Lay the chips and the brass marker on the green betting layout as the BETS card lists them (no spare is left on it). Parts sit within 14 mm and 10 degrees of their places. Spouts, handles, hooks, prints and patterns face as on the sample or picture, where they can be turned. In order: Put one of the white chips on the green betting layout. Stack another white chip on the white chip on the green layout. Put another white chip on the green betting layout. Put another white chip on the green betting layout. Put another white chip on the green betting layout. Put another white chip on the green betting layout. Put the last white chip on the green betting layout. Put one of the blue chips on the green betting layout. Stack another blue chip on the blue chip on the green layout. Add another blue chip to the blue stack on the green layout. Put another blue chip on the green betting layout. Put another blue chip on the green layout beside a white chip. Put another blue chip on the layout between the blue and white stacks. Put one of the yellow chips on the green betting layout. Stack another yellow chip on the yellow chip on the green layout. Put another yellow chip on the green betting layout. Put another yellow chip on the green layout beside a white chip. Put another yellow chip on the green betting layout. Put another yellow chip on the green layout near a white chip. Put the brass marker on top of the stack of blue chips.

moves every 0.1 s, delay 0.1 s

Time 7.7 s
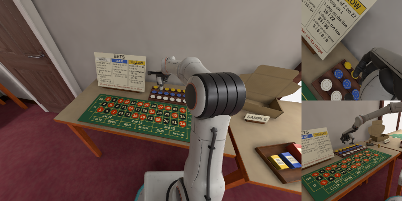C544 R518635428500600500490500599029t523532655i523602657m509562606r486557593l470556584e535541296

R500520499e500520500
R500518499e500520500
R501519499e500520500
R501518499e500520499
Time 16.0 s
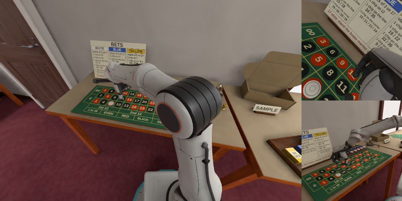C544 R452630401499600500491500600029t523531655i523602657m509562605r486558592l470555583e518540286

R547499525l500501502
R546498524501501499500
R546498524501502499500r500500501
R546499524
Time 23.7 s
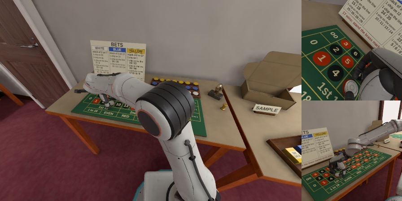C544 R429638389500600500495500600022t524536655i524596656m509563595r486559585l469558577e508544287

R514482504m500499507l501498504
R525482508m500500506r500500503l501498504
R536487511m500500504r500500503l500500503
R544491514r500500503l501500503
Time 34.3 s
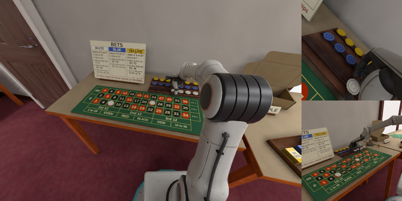C544 R547640421500600500495500600029t523532655i523601657m509562605r486557594l470555584e542540291

Rt501508500i501492500
Ri501490500
Ri501494500
Rt500498500i500499499
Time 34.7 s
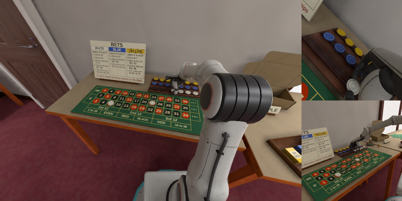C544 R547640421500600500495500600019t524538655i524595657m509562605r486557594l470555584e542540291

Rt500501499i501498498m500500497r500500497l500500498
Rm500499495r500500496l501500496
Rt500504499i500496499r500500496l501501496
R500498499m500500495r500500496l501501496
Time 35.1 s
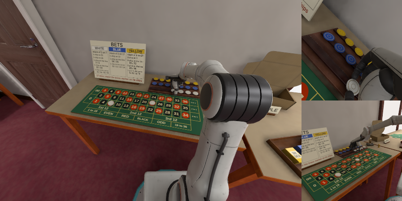C544 R547640421500600500495500600019t524537655i525594656m509561602r486557590l470556581e542540291

R500497499m500500495r500500496l501501497
R500495499t500504499r500501496l500501497
R500492498m500500496r499501496l500501497
R500488496m500501497
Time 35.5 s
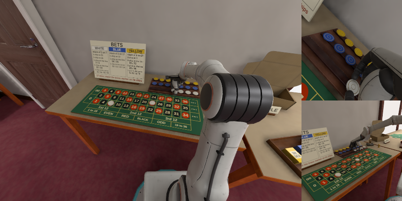C544 R547638421500600500495500600017t524538655i524593656m509561596r486558586l470557577e542539291

R500485487r499502498l500501498
R499484477
R498486465
R497490456
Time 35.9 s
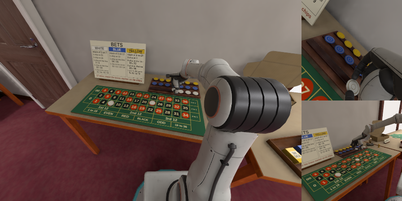C544 R546632414500600501495499600018t524539655i524593656m509562594r486559583l469558575e541537284

R496495450
R496498447
R496500446
R497500446
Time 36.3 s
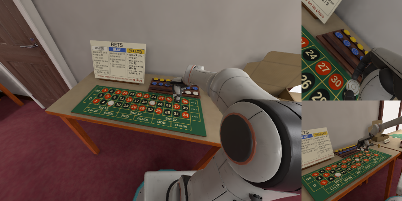C544 R544630393500600502495498600017t524539655i524593656m509562594r486560583l469558575e539533264

R497503448
R497506452
R497510459
R498513469
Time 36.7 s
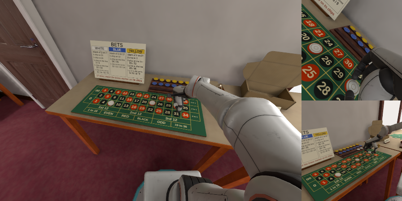C544 R543632372500600502495498600017t524539655i524593656m509562594r486560583l469558575e536535242

R499516479
R500516489
R500513495
R500508499
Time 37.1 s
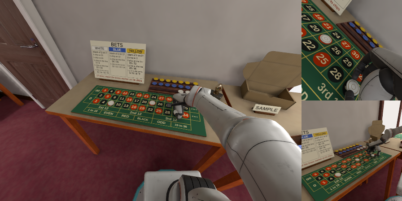C544 R542639363500600501495499600017t524539655i524593656m509562594r486560583l469558575e535536235

hold
hold
hold
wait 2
R501501501
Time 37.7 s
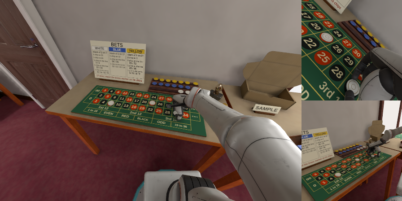C544 R542640363500600500495500600017t524539655i524593656m509562594r486560583l469558575e535536236

hold
hold
hold
Rt500502500i500498500
Rt500501500i500499500
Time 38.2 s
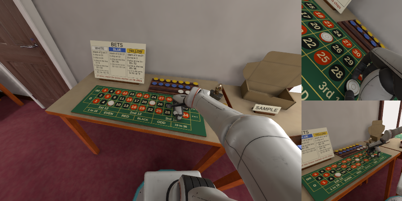C544 R542640364500600500495500600017t524539655i524593656m509562594r486560583l469558575e535536236

Rt500499500i500501500
R500499500t500498500i500502500
R500494500t500497500i500503500
R501489502t499496500i499505500m500500501r500500501l500500501
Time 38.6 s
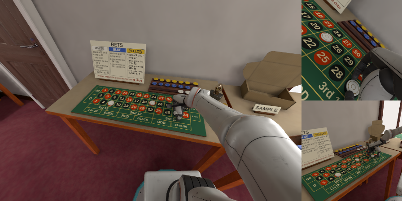C544 R542640364500600500495500600020t524537655i524594657m509562594r486560583l469558575e535536236

R503483509t499495500i499507500m500499506r500498504l500499502
R507480518m500500508r500498507l500500504
R511483531m500500508r500499507l501498506
R514488542m500500506r500499506l501498505
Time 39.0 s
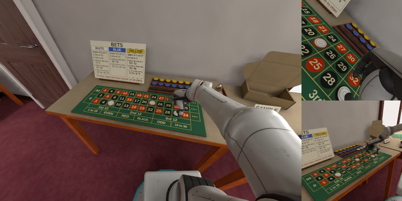C544 R544633369500600500495500600028t523532655i523601657m509562600r486558588l469558578e535535238

R516494549r500500503l501498504
R518497551m500500502r500500502l500500502
R518499553l501500502
R518499553
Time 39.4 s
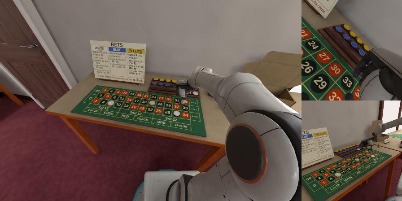C544 R551631390500600499495501600028t523532655i523602657m509562605r486557593l469556583e538533259

R517501550
R516502547
R513505538
R510507529
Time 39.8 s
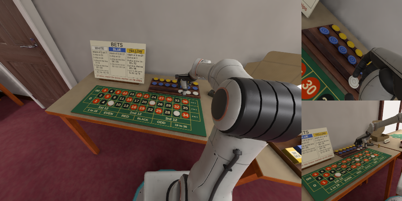C544 R558632411500600498495502600028t523532655i523602657m509562605r486557594l470556584e543536281

R506509517
R502509507
R500505501
hold
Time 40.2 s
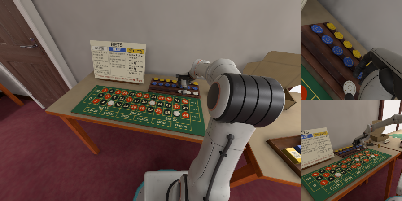C544 R561636418500600499495501600028t523532655i523602657m509562605r486557594l470556584e545539289

R500499499
hold
R500500499
R500504499
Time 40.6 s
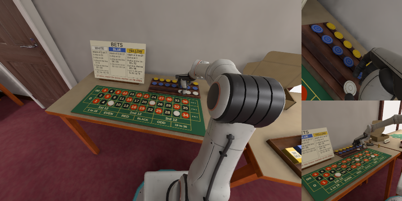C544 R561636418500600500495500600028t523532655i523602657m509562605r486557594l470556584e545539289

R500508499
R500508499
R500505499
R501502499
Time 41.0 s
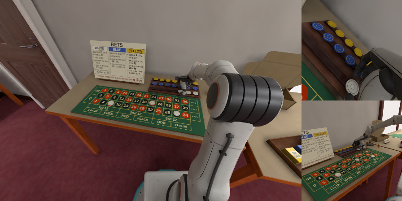C544 R561639418500600500495500600028t523532655i523602657m509562605r486557594l470556584e545539290

hold
R500499499
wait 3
R500498498
hold
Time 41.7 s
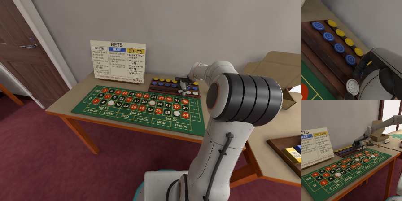C544 R561640418500600500495500600028t523532655i523602657m509562605r486557594l470556584e546540290

hold
hold
Rt501505500i500497500
Rt501508500i501492500
Ri501489500
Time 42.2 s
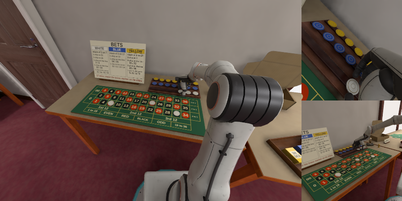C544 R561639418500600500495500600025t523534655i523600657m509562605r486557594l470556584e545539290

Ri501494500
Rt500498499i500499499
Rt500501498i500498498m500500498r500500498l500500498
Rm500499495r500500496l500500496
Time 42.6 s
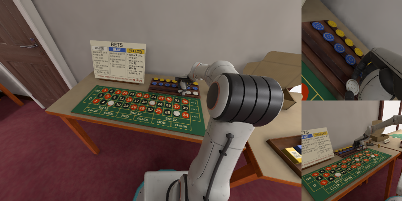C544 R561639418500600500495500600019t524537655i524594657m509562605r486557594l470556584e545539290

R500498499t500504499i500497499r500500496
Rm500500495r500500496l501501496
R500497499m500500495r500500496l501501497
R500495499r500501496l501501497
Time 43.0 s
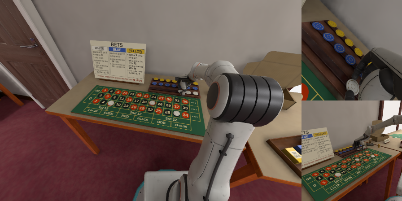C544 R561639418500600500495500600018t524538654i524594656m509561599r486557588l470556579e545539290

R499492499t500502500m500501497l500501498
R497488499r500502498
R488485499m500501500r500501500
R477484499l500500501
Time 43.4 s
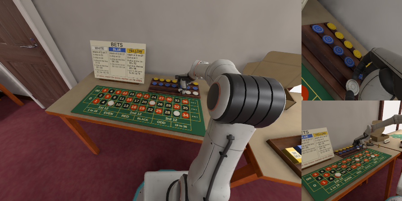C544 R559635418500600500495500600018t524538654i524593656m509562595r486559585l470558577e545539289

R465486499
R455490498
R448494498
R445497499
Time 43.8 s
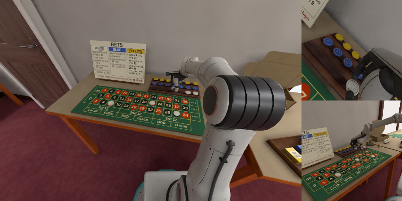C544 R543631418500600500495500600018t524538654i524593656m509562596r486559586l469558577e541538286

R445499499t501503499r500500499
R445500498i501496499m500500499l501500499
R445499498t501504499m500500498r499501498l501500498
R445499499r499501498
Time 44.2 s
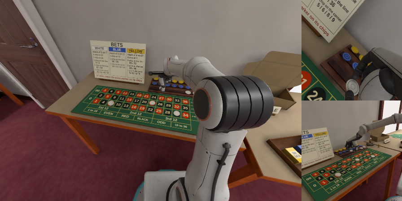C544 R519630418501600500495500600018t524538654i524593656m509562595r486559585l469558577e536537286

R445499499t500503499m500501498
R446499499r500501499
R446499498
R445498498
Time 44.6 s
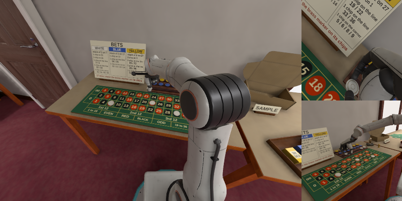C544 R495630418501600500495500600019t525538654i525593657m509563593r486560583l469558576e530539288

R446499499
R446499499
R446499498
R445498498
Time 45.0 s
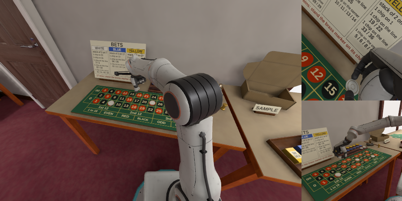C544 R471630418501600500495500600019t524538654i525593657m509563593r486560583l470558576e522542293

R446499499
R446499499
R446499498
R447498498500500502500
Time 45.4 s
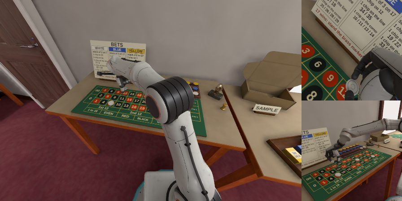C544 R447630418501600500495500600019t524538654i525593657m509563593r486560583l470558576e512548299

R445498499
R446499499
R449502499
R453505499
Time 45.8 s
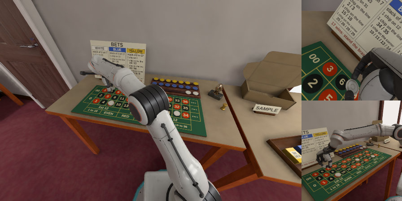C544 R423630418500600499496501600019t524538654i525593657m509563593r486560583l470558576e499559306

R460509499
R469512499
R481514499
R490514500
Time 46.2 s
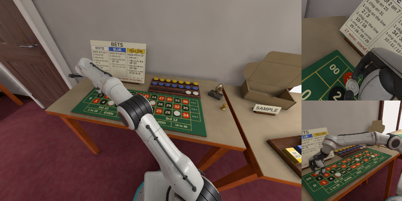C544 R407636418501600499495501600019t525538654i525593657m509563593r486560583l470558576e487573311

R496511500
R499507499t500502499i500498499m500500501
Rm500499502r500499501l500500501
Rm500499503
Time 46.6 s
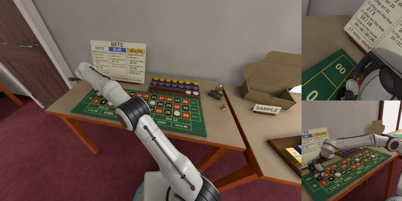C544 R405640418500600500495500600019t524538654i524593657m509563593r486560583l469558576e485576311

Rr500499502l501500502
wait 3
R502498500
hold
hold
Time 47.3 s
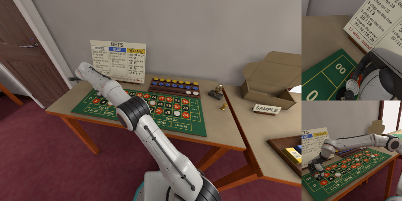C544 R405640418500600500495500600018t524538654i524593657m509562596r486559586l470557577e485575311

hold
R501499499t500501500i500499500
Rt499500500i500499500
Rt500499500i500501500
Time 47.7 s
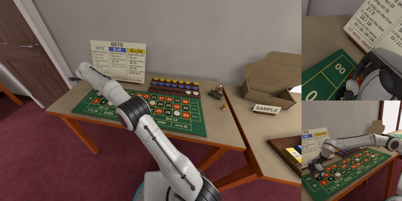C544 R405640418500600500495500600018t524538654i524593657m509562596r486559586l470557577e485575311

R502497499t500498500i500502500
R502493499t500497500i500503500
R503488499t499495500i499506500m500500502r500499502l500499502
R511482499t499495501i499506500m500500506r500500503l500498503
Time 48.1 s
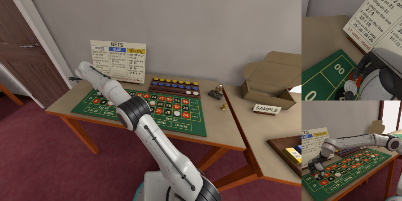C544 R406639418500600500495500600022t524536654i524596657m509562596r486559586l470557578e485575311

R522479498i499505500m500500507r500500503l501498504
R535482498m500500506r500500503l501499503
R545487499500499500500r500500503l501500503
R553493499m500500502r500500503
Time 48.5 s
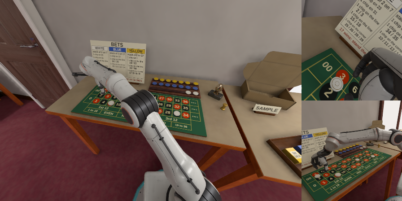C544 R416631418500600500495500600029t523531655i523602657m509562604r486558590l470555582e492566308

R557496499r500500503l500500502
R558498498500500499500r500499502
R558498498
R558499498
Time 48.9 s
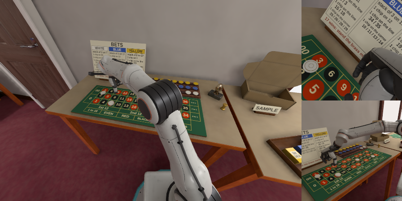C544 R440630418500600501494499600029t523531655i523602657m509562605r486558593l470555584e506552302

R558499499
R557499499
R557499499499499499500
R558499499
